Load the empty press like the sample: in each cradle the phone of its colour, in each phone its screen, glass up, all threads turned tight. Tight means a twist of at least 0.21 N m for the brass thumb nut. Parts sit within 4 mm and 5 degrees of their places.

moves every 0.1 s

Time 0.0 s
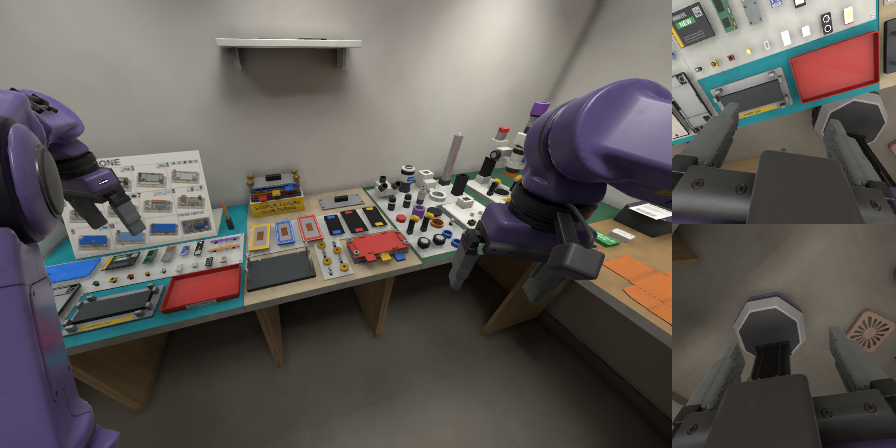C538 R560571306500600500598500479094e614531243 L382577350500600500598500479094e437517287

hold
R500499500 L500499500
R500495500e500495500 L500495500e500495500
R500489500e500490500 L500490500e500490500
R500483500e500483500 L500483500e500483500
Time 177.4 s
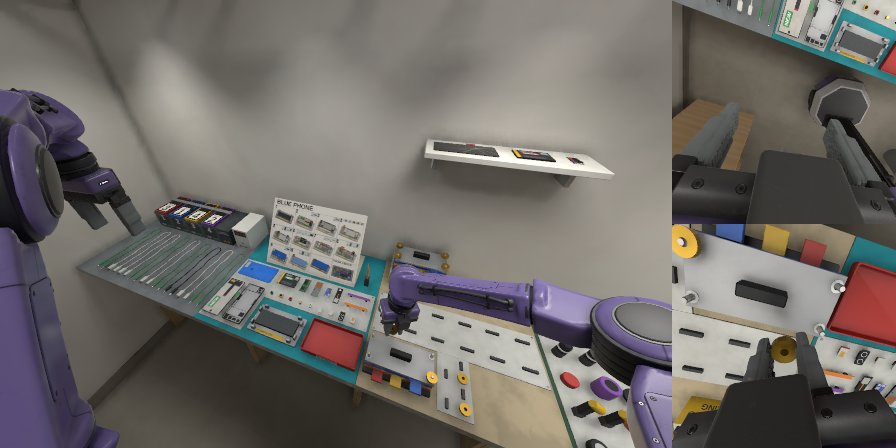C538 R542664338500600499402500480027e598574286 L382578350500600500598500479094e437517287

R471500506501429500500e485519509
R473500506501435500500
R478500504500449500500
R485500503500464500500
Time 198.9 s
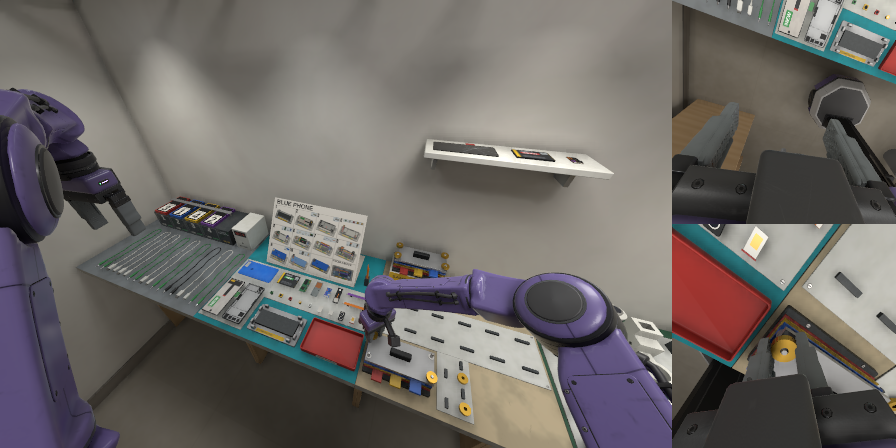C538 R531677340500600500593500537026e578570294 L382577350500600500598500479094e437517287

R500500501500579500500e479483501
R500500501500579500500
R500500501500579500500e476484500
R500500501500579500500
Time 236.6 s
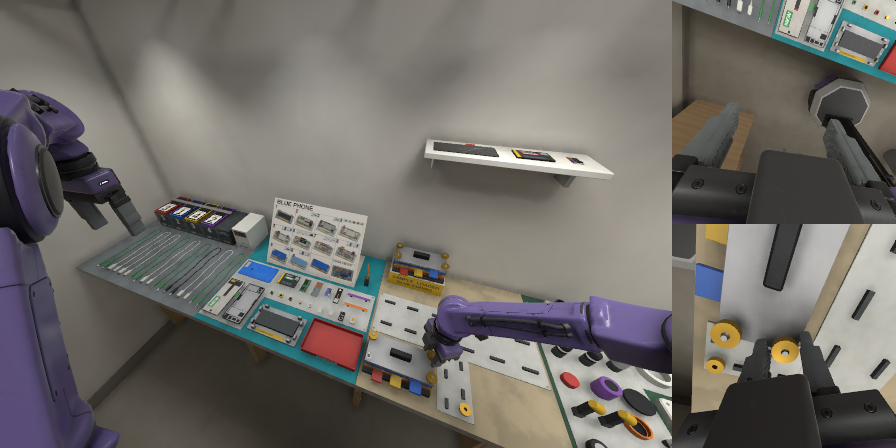C538 R572677325500600500474500597034e610564277 L382578350500600500598500479094e437517287

R500500500500423500500
R500500500500423500500e512516492
R500500500501422500500
R500500500500422500500e511516492
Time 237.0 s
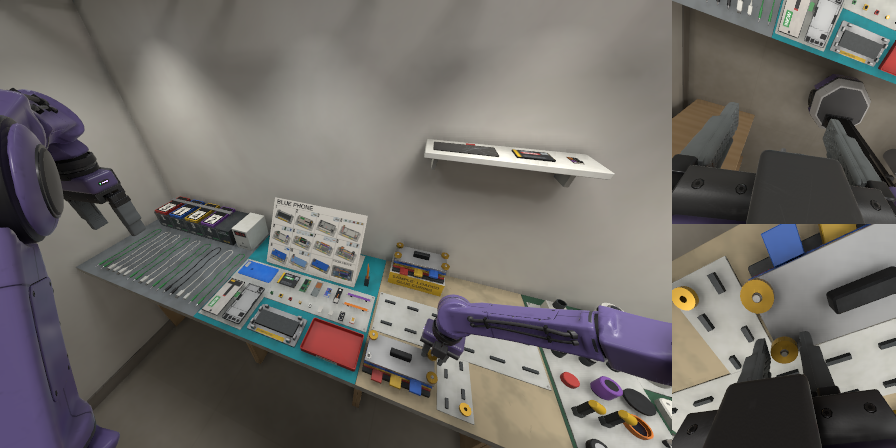C538 R572677325500600500410500543034e614569275 L382577350500600500598500479094e437517287

R500500500500422500500
R500500500500423500500
R500500500500427500500e507512494
R500500500500447500500
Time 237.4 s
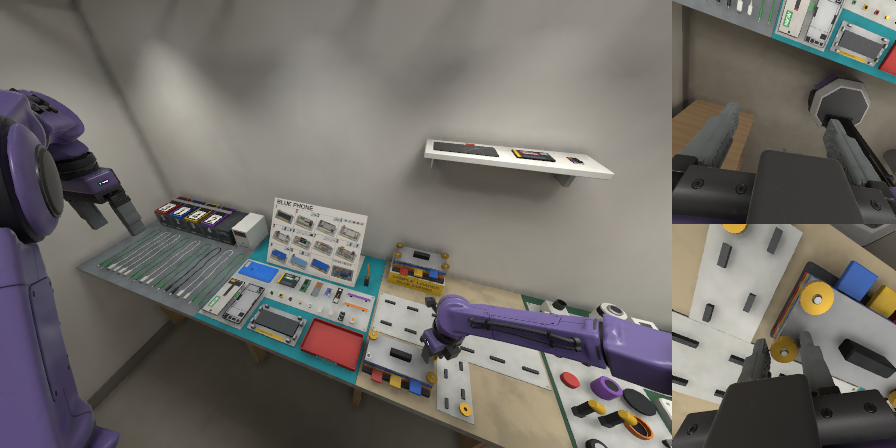C538 R572677325500600500409500460034e616573273 L382578350500600500598500479094e437517287

R500500499500470500500
hold
hold
hold
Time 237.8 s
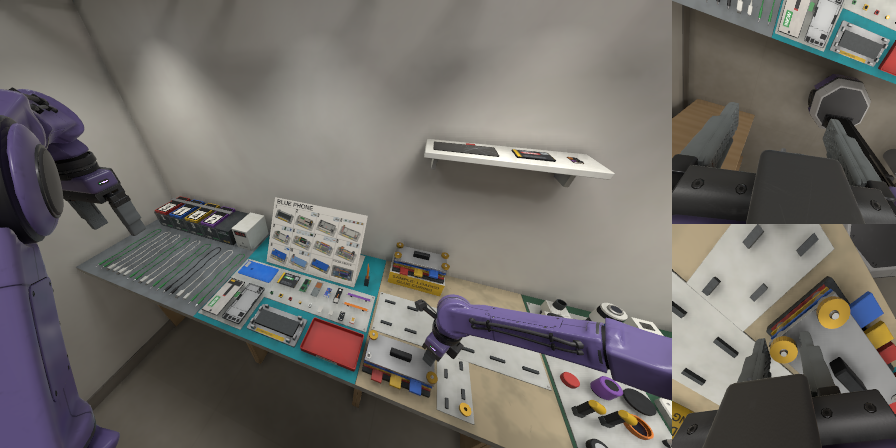C538 R572677325500600500422500437034e617575272 L382577350500600500598500479094e437517287

hold
R500500500500524500483
R500500500500548500500
R500500500500568501500e495489504
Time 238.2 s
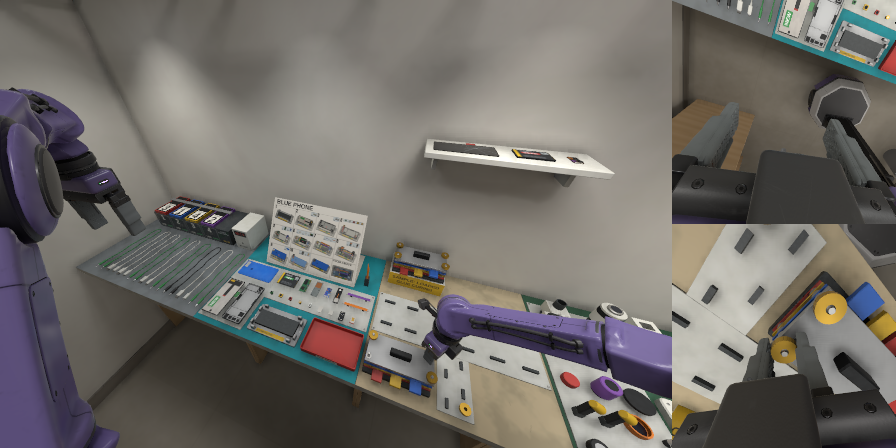C538 R572677325500600500416500446027e616573273 L382577350500600500598500479094e437517287

R500500500500575501500
R500500500500577501500e494488504
R500500500500578500500e493488505
R500500500500578500500
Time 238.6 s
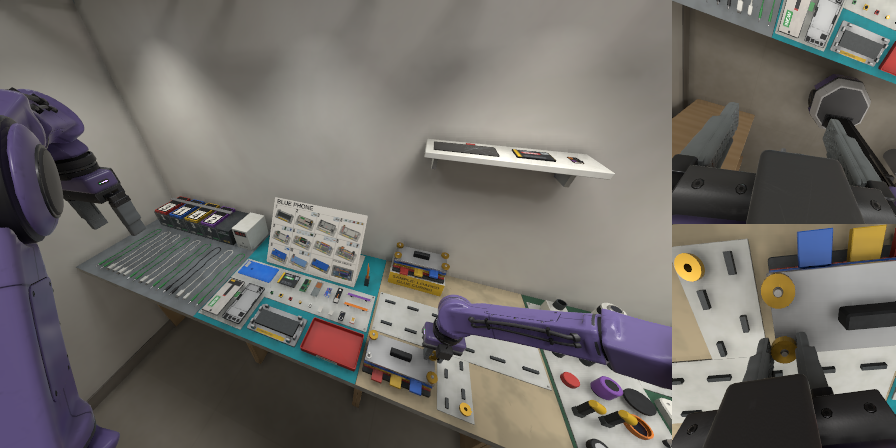C538 R572677325500600500407500536027e614569274 L382577350500600500598500479094e437517287

R500500500500578500500
R500500500500578500500e489485507
R500500500500578500500
R500500500500578500500
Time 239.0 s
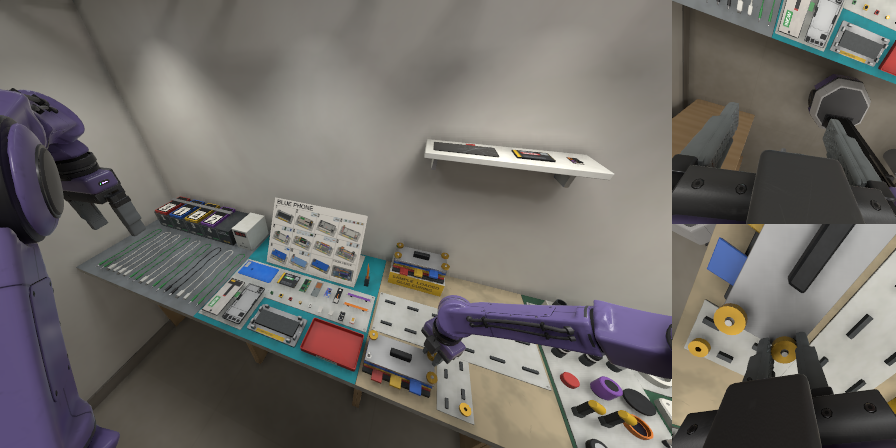C538 R572677325500600500457500590027e610565277 L382578350500600500598500479094e437517287

R500500500500577500500e485485508
R500500500500577500500
R500500500500578500500
R500500499500578500500e477482510
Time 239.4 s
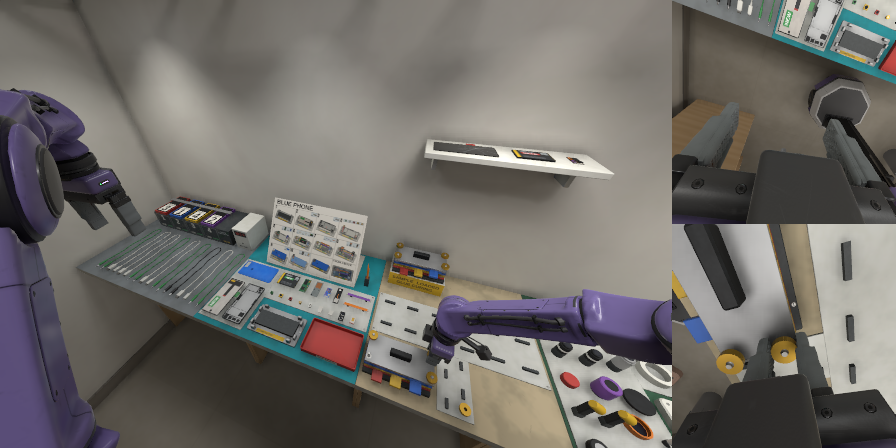C538 R572677325500600500541500591027e605560279 L382578350500600500598500479094e437517287

R500500499500578500500
R500500499500578500500
R500500499499578500500e470483510
R500500499499578500500
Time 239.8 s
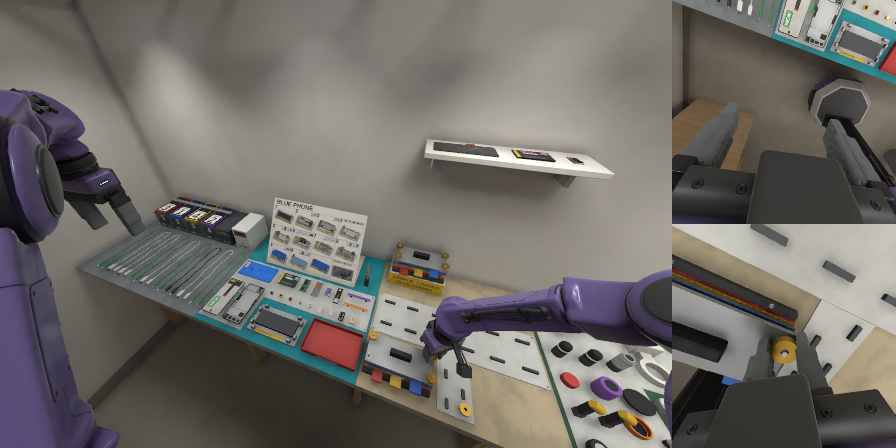C538 R572677325500600501599500516027e596554283 L382578350500600500598500479094e437517287

R500500499499577500500e471487508
R500500499500577500500
R500500499500577500500
R500500499500578500500
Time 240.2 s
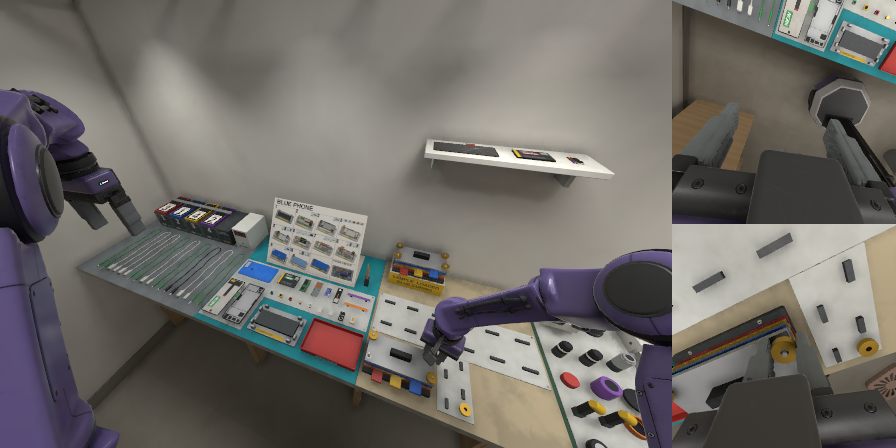C538 R572677325500600500576500435027e586549285 L382578350500600500598500479094e437517287

R500500499500578500500e470493506
R499500499499578500500
R499500499499577500500
R499500499499577500500
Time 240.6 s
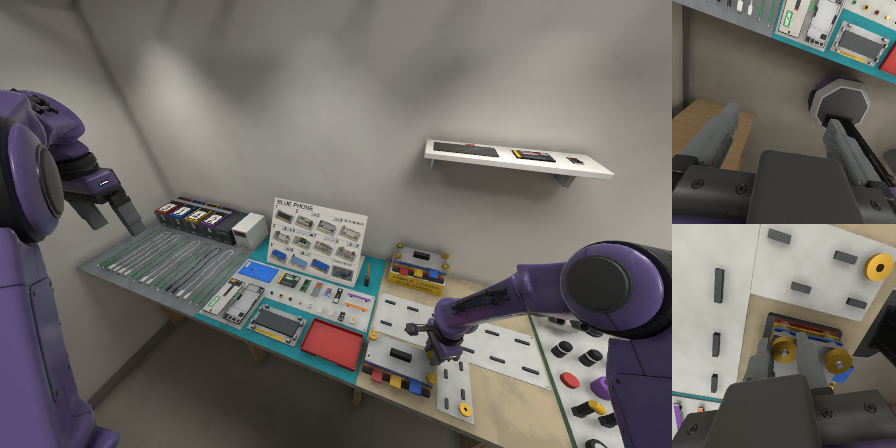C538 R572677325500600500499500400027e577548287 L382578350500600500598500479094e437517287

R499500499499577500500e474498503
R499500500499577500500
R499500500499574500500
R500500500500554500500
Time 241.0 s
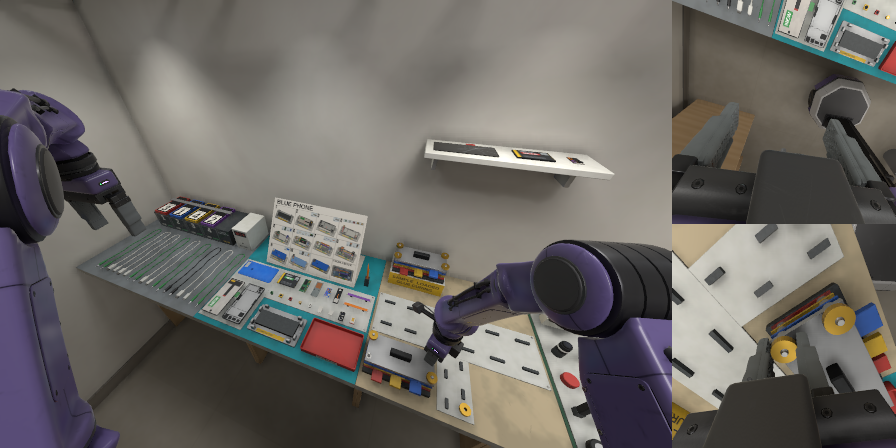C538 R572677325499600499424499435027e568547288 L382578350500600500598500479094e437517287

R500500500500531500500
hold
hold
hold
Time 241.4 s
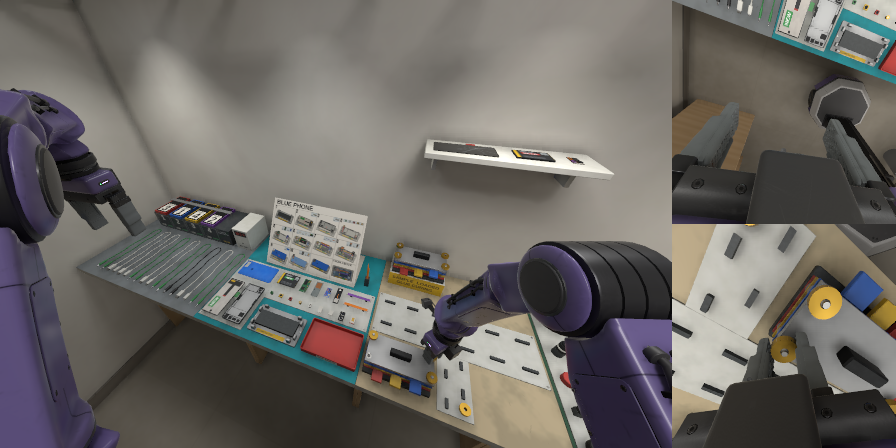C538 R572677325499600500410499457027e566547288 L382578350500600500598500479094e437517287

hold
R500500499500501500510
hold
hold
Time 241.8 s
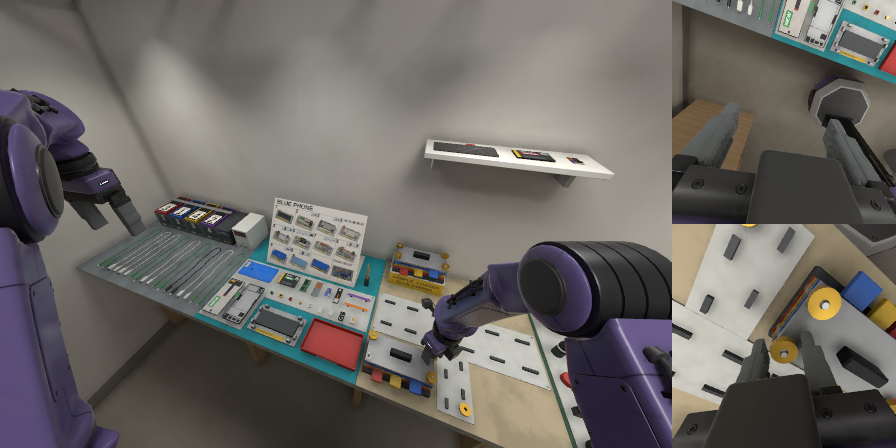C538 R572677325499600500409499458037e566547288 L382578350500600500598500479094e437517287

hold
R500496500
R500491500
R500482499500498500500
R501473498500495500500
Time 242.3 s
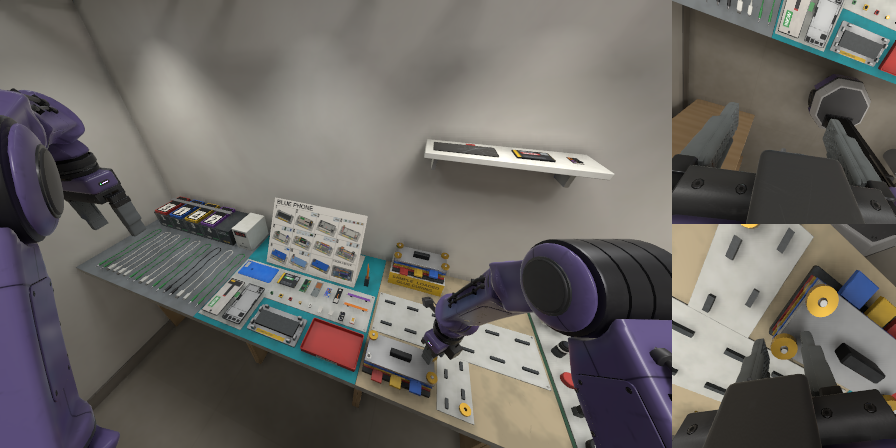C538 R572675325499600500410499457037e565545287 L382578350500600500598500479094e437517287

R504471494500485500500e508476485
R507479488500471500500e517480486
R511489482500456500500e525486488
R514497477500443500500e530490489
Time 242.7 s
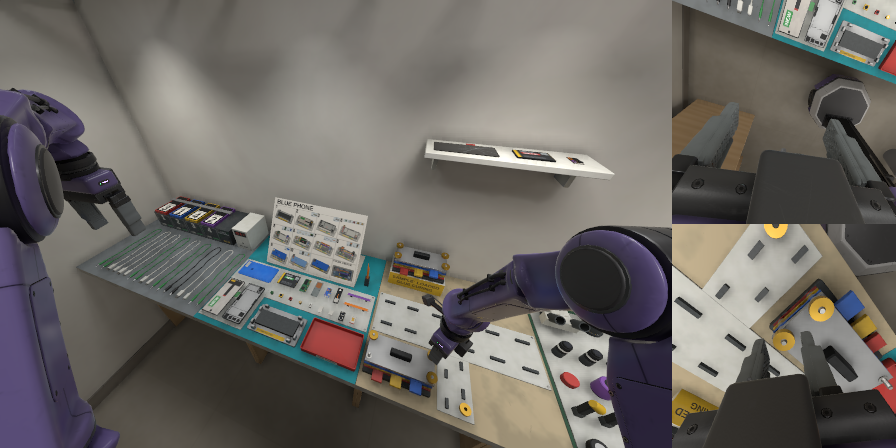C538 R574667322500600500424500435037e569538283 L382578350500600500598500479094e437517287

R516501473500435500500e534493489
R516502472500431500500e535494488
R516502471500430500500e535496487
R516502471500430500500e534497486
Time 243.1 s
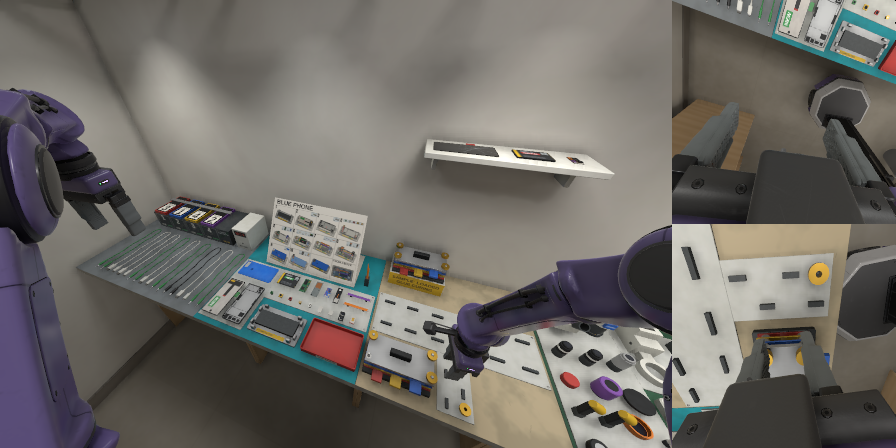C538 R579668313500600500488500401037e580536279 L382578350500600500598500479094e437517287

R517503471500430500500e533498485
R517503471500430500500e532499484
R516503472500432499500e531500484
R515502474500436499500e530500483
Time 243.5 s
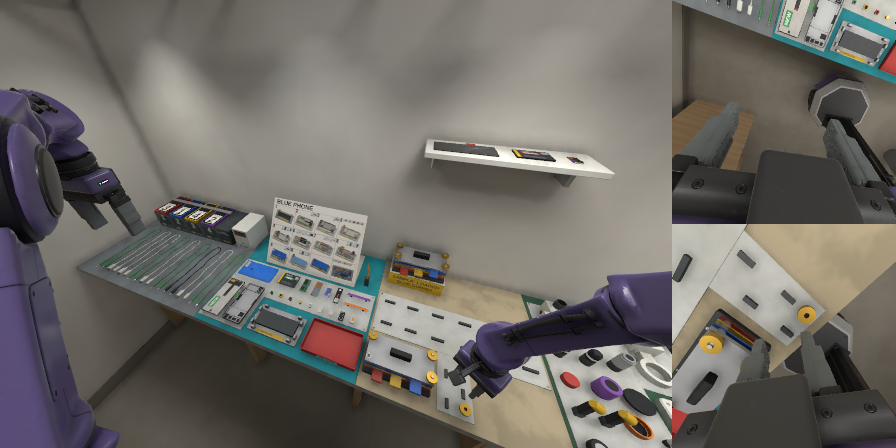C538 R584669304500600500562500421037e591535274 L382577350500600500598500479094e437517287

R512501478500446500500e525501485
R509501484499460500500e519501488
R506501490499475500500e512501493
R503501495500487499500e506501497
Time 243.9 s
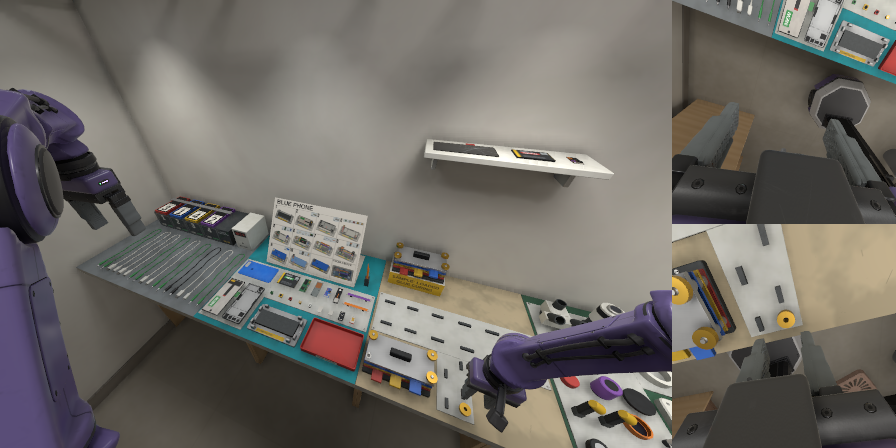C538 R587669298500600500591500459037e598536270 L382577350500600500598500479094e437517287

Re502500499
R500500499500499500500
hold
hold
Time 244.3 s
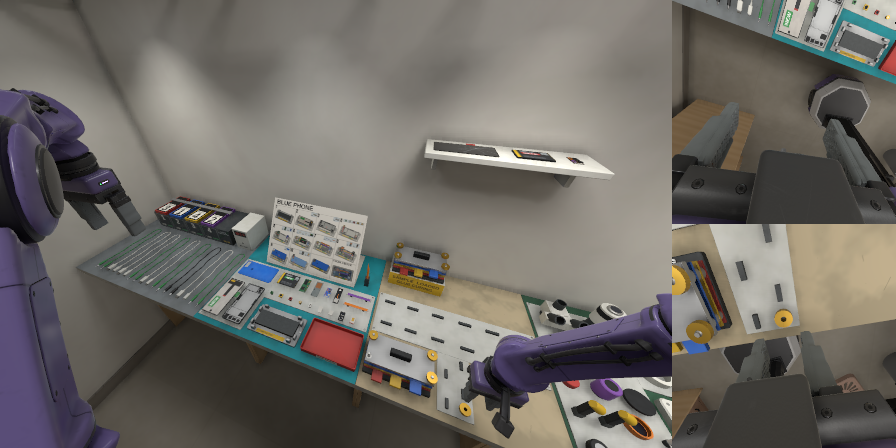C538 R588669297500600500594500466037e599536269 L382578350500600500598500479094e437517287

hold
R500504500
R500509500
R500518499
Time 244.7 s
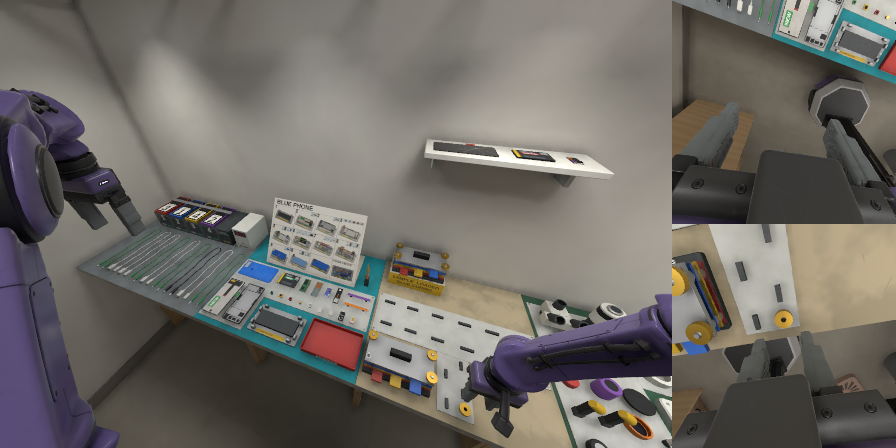C538 R588670298500600500594500466037e599537270 L382578350500600500598500479094e437517287

R500526499
R500533500
R500536500
R500537500
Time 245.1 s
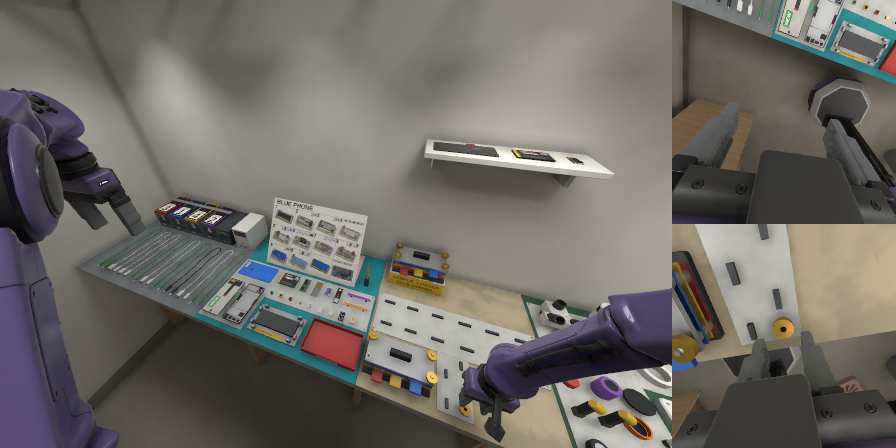C538 R588680297500600500594500466037e595543278 L382578350500600500598500479094e437517287

R499535499
R499528500
R500520500
R500511500
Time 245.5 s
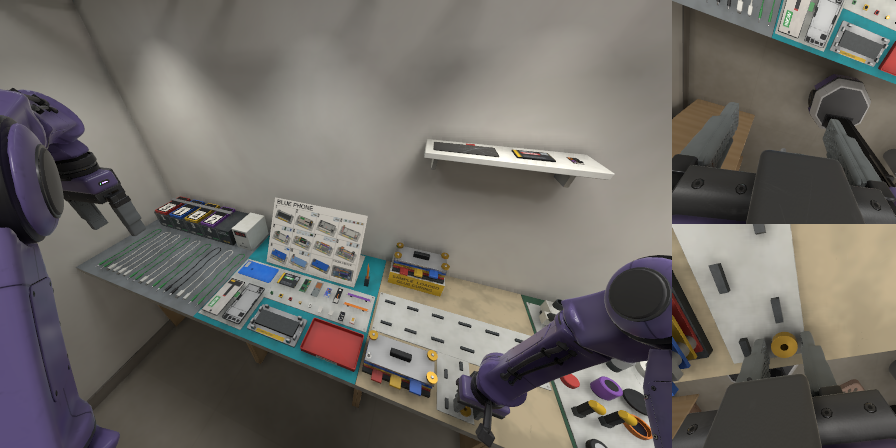C538 R588690297500600500594500466037e590552285 L382578350500600500598500479094e437517287

hold
hold
hold
hold
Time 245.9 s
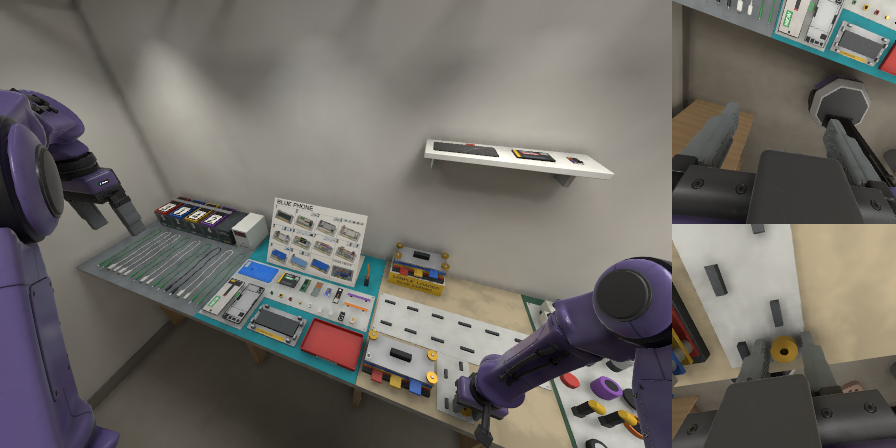C538 R588691297500600500594500466037e589553286 L382578350500600500598500479094e437517287

R500500500500500500480
hold
hold
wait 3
R500493500
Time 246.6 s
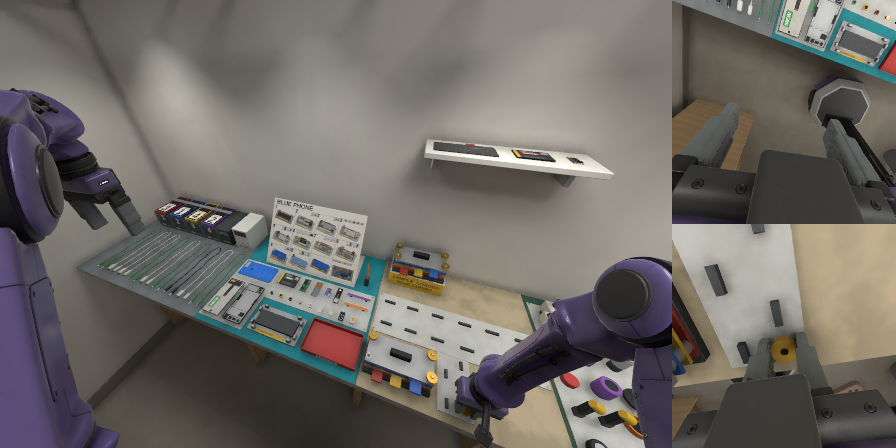C538 R588691297500600500594500466027e589553286 L382578350500600500598500479094e437517287

R500484500
R500466500
R500451500500499500500
R498440500500494500500
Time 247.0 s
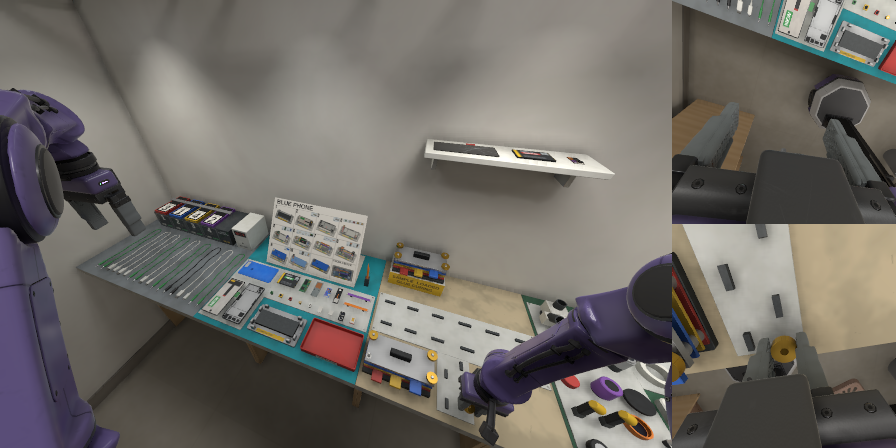C538 R588682297500600500594500466027e593545280 L382578350500600500598500479094e437517286

R494439502500487500500e530459449
R486451505499471500500
R479467509499454500500
R472483513499439500500
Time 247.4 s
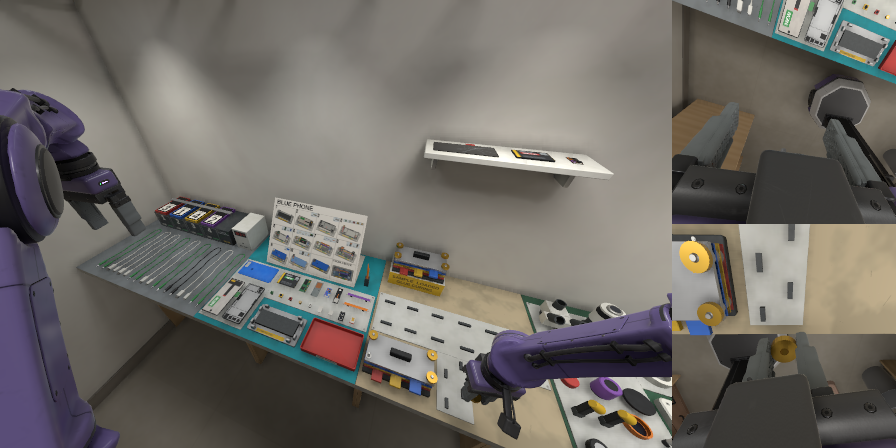C538 R585665299500600500600500491027e601535267 L382578350500600500598500479094e437517287

R469492515500430500500e517515499
R467497517500426500500e515520505
R467499516501425500500e513523508
R466500516501424500500e509523511
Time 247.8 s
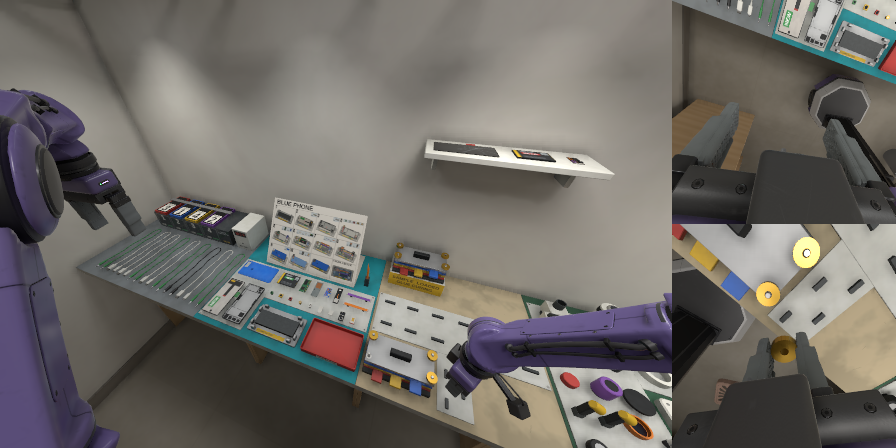C538 R574664304501600500575500566027e606540267 L382578350500600500598500479094e437517287

R466500516500424501500e506523512
R466500516500424501500e503523514
R466500516500424500500e501523515
R466500516501424500500e498523516
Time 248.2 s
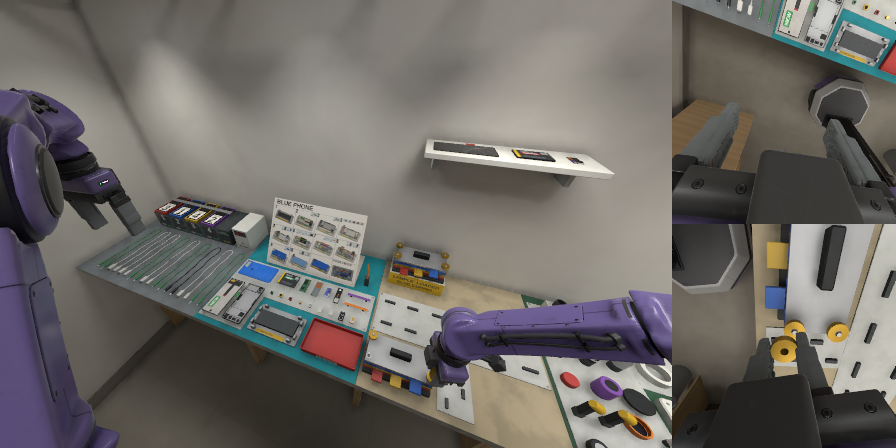C538 R563664309500600500500500600027e607548272 L382578350500600500598500479094e437517287

R466500516501423500500e496523516
R466499516500423501500e495523516
R466499515500424501500e492523517
R466500515500424500500e491523517
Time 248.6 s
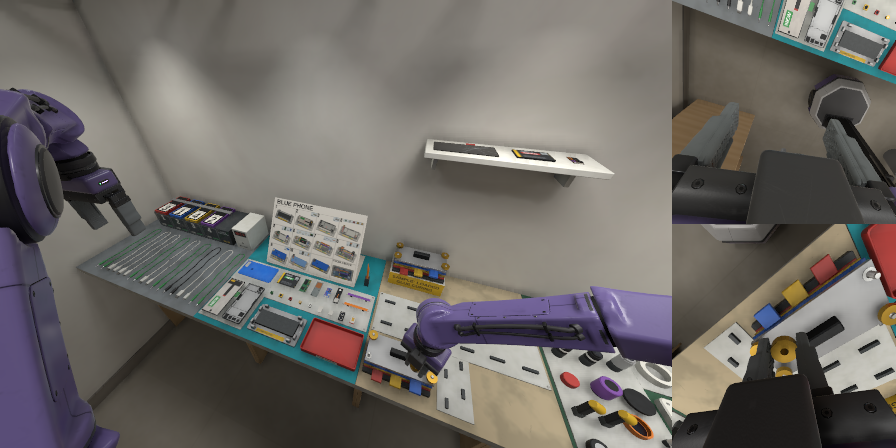C538 R552664314500600500424500565027e605555277 L382578350500600500598500479094e437517287

R466500515500424500500e489523517
R466500516500423500500e488522516
R466499516500423501500e486523516
R466500516500424501500e486525515
